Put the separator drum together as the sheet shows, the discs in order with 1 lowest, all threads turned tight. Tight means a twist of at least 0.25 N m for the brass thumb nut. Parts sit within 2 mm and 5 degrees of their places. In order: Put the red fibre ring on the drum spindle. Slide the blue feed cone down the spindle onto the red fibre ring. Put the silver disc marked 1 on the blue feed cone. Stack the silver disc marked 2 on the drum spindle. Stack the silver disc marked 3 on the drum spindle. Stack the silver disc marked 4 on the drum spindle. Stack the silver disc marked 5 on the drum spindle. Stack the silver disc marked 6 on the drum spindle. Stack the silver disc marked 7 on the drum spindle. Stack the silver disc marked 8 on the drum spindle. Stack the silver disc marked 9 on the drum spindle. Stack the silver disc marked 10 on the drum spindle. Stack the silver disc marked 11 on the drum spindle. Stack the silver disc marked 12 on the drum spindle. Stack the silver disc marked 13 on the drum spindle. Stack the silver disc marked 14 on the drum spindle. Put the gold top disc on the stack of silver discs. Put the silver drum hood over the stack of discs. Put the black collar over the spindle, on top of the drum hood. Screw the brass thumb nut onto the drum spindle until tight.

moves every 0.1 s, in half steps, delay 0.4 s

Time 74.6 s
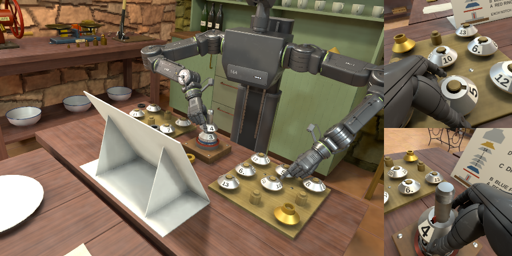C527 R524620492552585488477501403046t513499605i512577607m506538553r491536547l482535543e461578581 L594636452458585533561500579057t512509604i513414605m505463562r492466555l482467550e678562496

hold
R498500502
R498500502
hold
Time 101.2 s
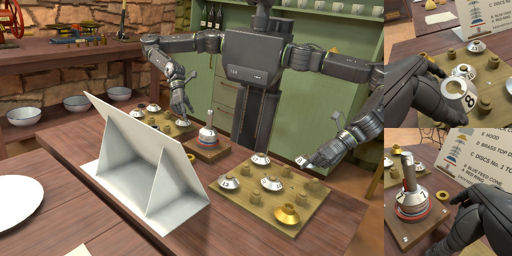C527 R504617516550585484470500405058t513491603i513587605m506536562r492534556l482533550e456568613 L599616444462585537569500572044t513499605i513421606m505463553r492466548l482466544e680559497

R488572569502510500500e517496546 L380454577500522500500e445478448
R495564543 L380456577500522500500e437474445
R497552523 L378458578500522502500e426474443
R500534510 L378462578500522502500e416470442
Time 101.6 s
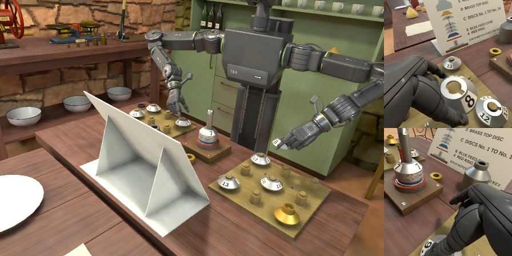C527 R500626534549585481464500407058t513491603i513587605m506536563r492534556l482533550e460565630 L581607455467585541578500563045t513499605i513421606m505462553r492465548l482465543e675558492

L378464578500522502500
L379466580500522500500
L377466580500522502500
L377470580500522502500e382466456
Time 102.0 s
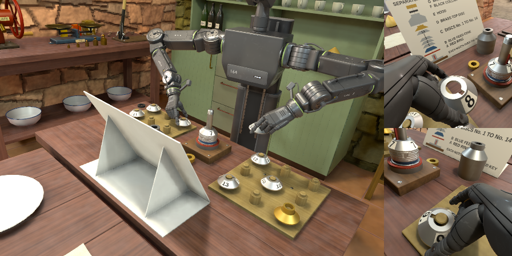C527 R499635539549585480461500408058t513491603i513587605m506536563r492534556l482533550e461566632 L559600469473585546586500551045t513499605i513421606m505462553r492465547l482465543e664553483

L378476578500524502500
L390488572500524502500
L406502561500522502500
L440522542
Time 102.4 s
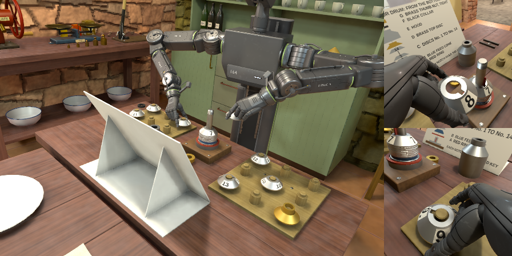C527 R499636539549585480461500408058t513491603i513587605m506536563r492534556l482533550e461567632 L540595481479585549591500541045t513499605i513421606m505462553r492465547l482465543e647549475

L469534523
L489530510
hold
L502508502
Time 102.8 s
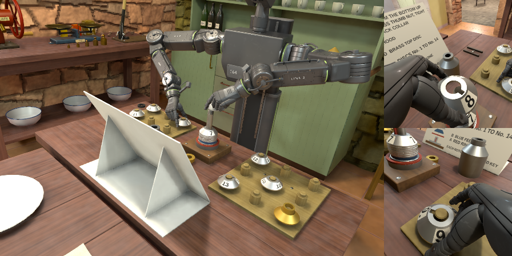C527 R499636539549585480461500408058t513491603i513587605m506536563r492534556l482533550e461567632 L526596490484585551595500530045t513499605i513421606m505462553r492465547l482465543e630547471

L502502500498500500500
Lt500489500r499499500
hold
hold
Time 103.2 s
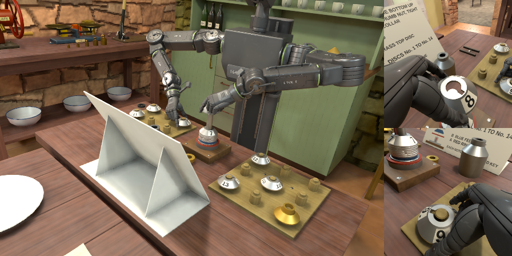C527 R499636539549585480462500408058t513491603i513587605m506536563r492534556l482533550e461567632 L525600491484584551595500530045t513499605i513421606m505462553r492465547l482465543e628549470

hold
L504500501
R504500499
hold
hold
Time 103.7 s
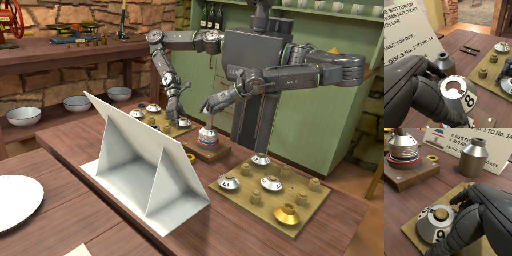C527 R499636539549585480461500408058t513491603i513587605m506536563r492534556l482533550e461567632 L525600490484585550595500530044t512499605i513421606m505462553r491464547l482465543e628549470

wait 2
L506502499
L506508499500498500500
L506514499
L504518499
L504524499
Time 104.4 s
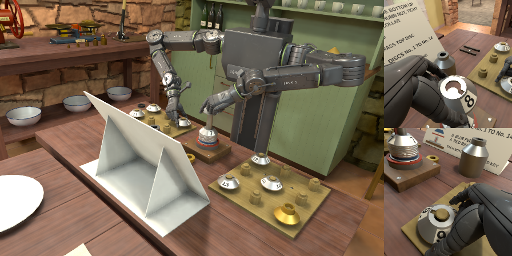C527 R499636539549585480461500408058t513491603i513587605m506536563r492534556l482533550e461567632 L526600490484585550595500530044t512499605i513421606m505462553r491464547l482465543e629549470

L504532499e496508499
L502548500
L502564500
L502576502
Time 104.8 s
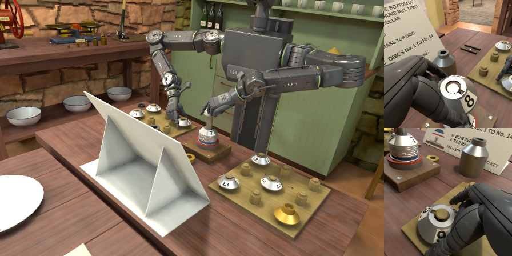C527 R499636539549585480461500408058t513491603i513587605m506536563r492534556l482533550e461567632 L526603490483585550595500531044t512499605i513421606m505462553r491464547l482465543e629550470

L502576502
L502562502
L502544502
L502524502
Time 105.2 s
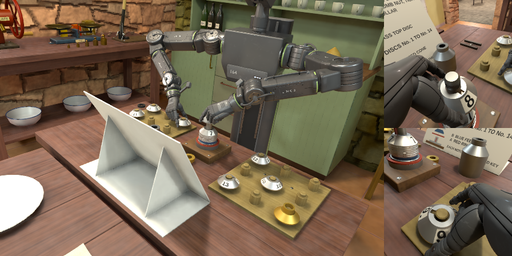C527 R499636539549585480461500408058t513491603i513587605m506536563r492534556l482533550e461567632 L526612490484585551595500531044t512499605i512421606m505462553r491464547l482465543e627554470

hold
hold
hold
hold
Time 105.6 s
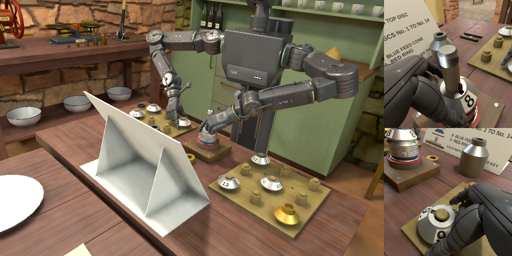C527 R499636539549585480461500408058t513491603i513587605m506536563r492534556l482533550e461567632 L526620490484585550595500531044t512499605i512421606m505462553r491464547l482465543e626558470

R506498499498502500500t500509501i500494501 L502500502t500495501i500505501
R508498499i500489501 L502502502t500501500i500501500
R508498499i500489500 Li500499500
R506498499500502500500t500505500 Lt500501500i500498500
Rt500505501i500504500 Lt500502500i500498500
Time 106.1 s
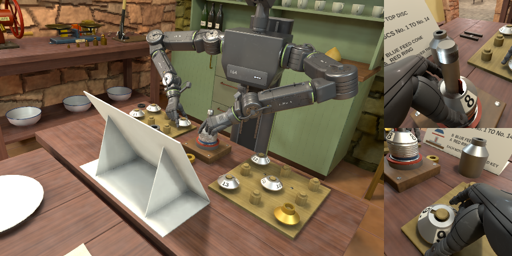C527 R500636539549585479461500408051t513496604i513582606m506536563r492534556l482533550e461567632 L526621490483585550595500531045t512499605i512421606m505462553r491464547l482465543e626558470

Rt500510501i500499502m500500498r500500498l500500499 L502498500t500503500i500498500
Rt500514501i500491502m500500497l501500498 L504494489t500507499i500495499m500501503r500502502l500500501
R502496500t500510501i500487502r500500497 L509488478m500500505r500501502l501502503
R502488500m500500497l501500498 L515474465t500505499m500500505r500502505l501502504
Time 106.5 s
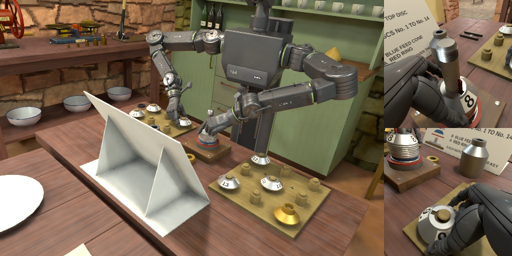C527 R500636538549585479460500408046t513499604i513579605m506536562r492534556l482533550e461568632 L526621490483585550595500531048t512501605i512418606m505462553r491464547l482465543e626559470

R502474500t501510500m500500497r500500498l500500498 L519462455m500500505r500500504l500501502
R502452502i501490501r500500498l500500498 L531458441500496500500i500499500m500501504r500500503l500500501e539494504
R502434500500496500500t501511500m500500497r500500498l500500498 L548464428500492500500m500501504l500500501e550496506
R503424495500484500500 L567478413500490500500r500500502e562502511
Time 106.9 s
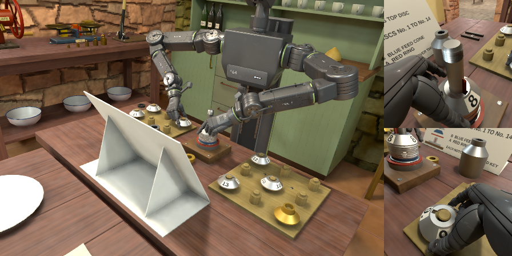C527 R500635538549585479460500408044t512501605i512579607m506536559r492534553l483533548e461568632 L527620487484585550595500531057t512508604i512414605m505463557r491465550l482467546e627559470

R508420487500470500500m500500497r500500498l500501498 L584490402500488500500l500500501
R516416471500458500500 L598504398500488500500l500500501
R522412458500452500500 L603512395500486500500r500500501l501500501
R530412447500450498500m500501499r500501498l500501499 L605520397500486500500l501500501
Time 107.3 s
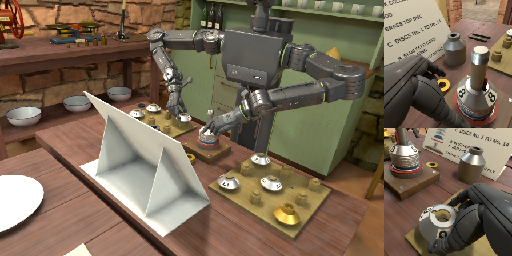C527 R500627538549585480462500407044t513501605i513579606m506536555r492534551l482533546e462564634 L533614476482585550594500534058t512509604i512413604m505464562r491466553l482467547e635559471

R535414440500448498500e472494413 L608528400500486500500l501500501e556520522
R541418435500448498500 L608534402500488500500r500501501l500500501e544520520
R542422431498448498500 L607540405500488500500l500500501e533520517
R543428427498448498500 L605550407500488500500e522524513
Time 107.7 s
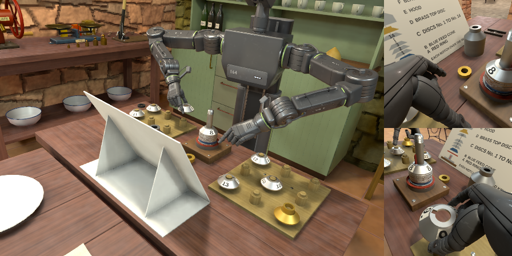C527 R502614533552585492484500401044t513501605i513579606m506537553r492534549l482534544e460563629 L548615460478585548592500540058t512509604i512413604m505464562r491466555l482467549e646562474

R545434422500450498500r499501499l500500499 L600558414500486500500
R546440418500450500500 L584566428500486500500
R547446414500450500500 L566570445500488498500
R551456411498450500500 L541564467500490498500
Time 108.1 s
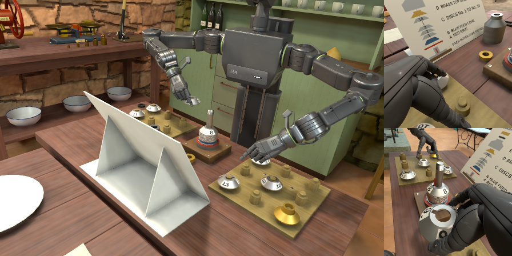C527 R508602522552585507512500401044t513501605i513579606m506537553r492535548l482535543e456562612 L564621444475584547589500546058t512509604i512413604m505464562r491466556l482467550e653565477

R553466409498450498500 L522552484
R553480409498450498500 L508532497
R553494411500450498500 L502516502498500500500
R547514424500452500500e565510369
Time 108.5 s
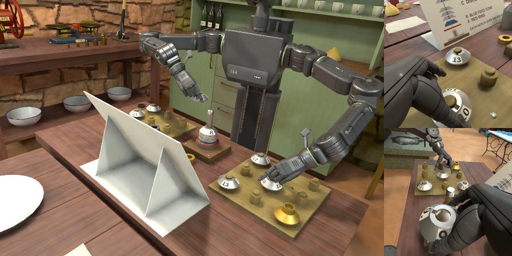C527 R516593507548585523542501409044t513501605i513579606m506537553r491535547l481535543e456562590 L576633434472584546585500553058t512509604i512413604m505464562r491466556l482467550e653570478

R537530440498454500500
R525544464498466500500
R512548484
R504538497
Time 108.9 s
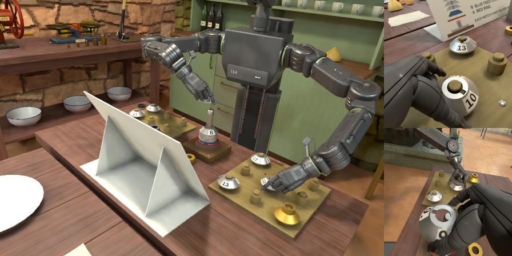C527 R523592495541585534563500422044t513501605i513579606m506537553r491535547l481535543e464563567 L577636433472585545585500553058t512509604i512413604m505464562r491466556l482467550e653573478

hold
hold
R500502502
hold
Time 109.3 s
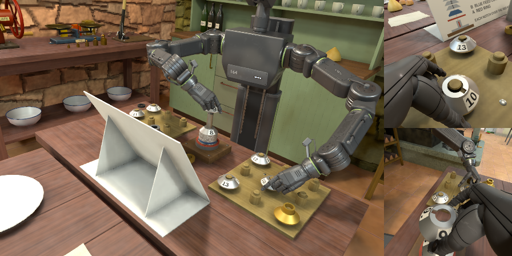C527 R525599490536585539573500432044t513501605i513579606m506537553r491535547l481535543e470567559 L577636433472585545585500553058t512509604i512413604m505464562r491466556l482467550e653573478

hold
hold
hold
R499498504 L497498505
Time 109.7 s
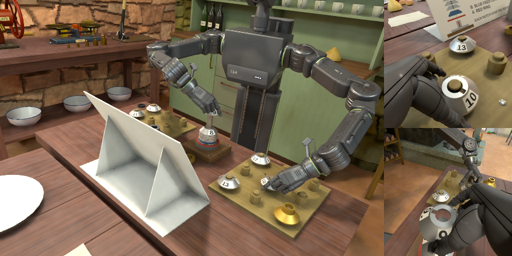C527 R526600490536585539573500432044t513501605i513579606m506537553r491535547l481535543e470567559 L577636433472585545585500553058t512509604i512413604m505464562r491466556l482467550e653573478

R497498505 L497496505
hold
hold
L498498502
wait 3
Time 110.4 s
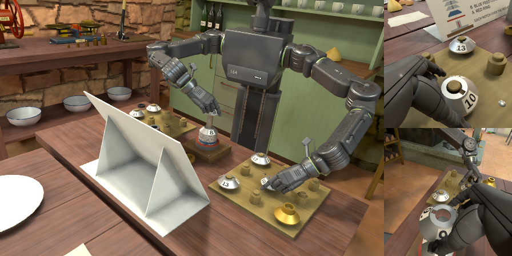C527 R525600490536585539573500432044t513501605i513579606m506537553r491535547l481535543e470567559 L576636433472585545585500553058t512509604i512413604m505464562r491466556l482467550e653573478

R497500505
R495502507
R495504507t502511501i500489501r500501500
R497506505
R498510502
R498514502
R498522502
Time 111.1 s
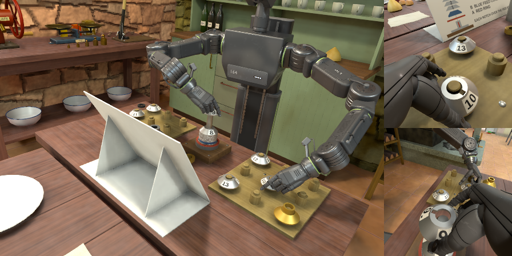C527 R525600491536585539573500432044t513501605i513579606m506537553r491536547l481535543e469568559 L576636433472585545585500553058t512509604i512413604m505464562r491466556l482467550e652573478

R498532502
R498548502t499511500i500490501
R498562502
R500568502e508530501
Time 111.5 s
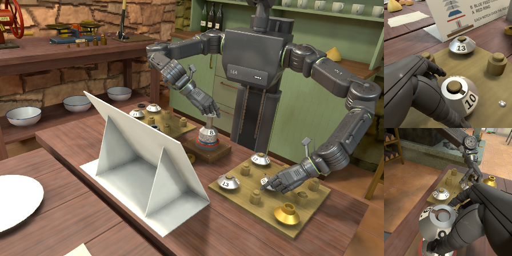C527 R524602491536585539573500432044t514501605i513579606m506537553r491536547l481535543e469569559 L576636433472585545585500553058t512509604i512413604m505464562r491466556l482467550e652573478

R501570504e508530501
R501558504e508524499
R501542504
hold
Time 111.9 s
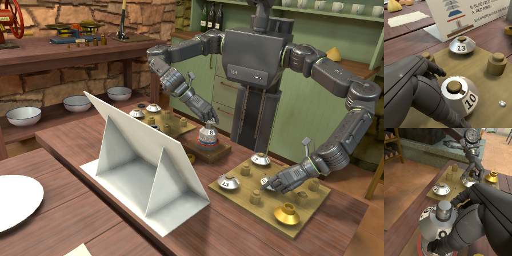C527 R524611491536585539573500432044t513501605i512579606m506537553r491536547l481535543e470573560 L576636433472585545585500553058t512509604i512413604m505464562r491466556l482467550e652573478

R498510502
hold
hold
hold
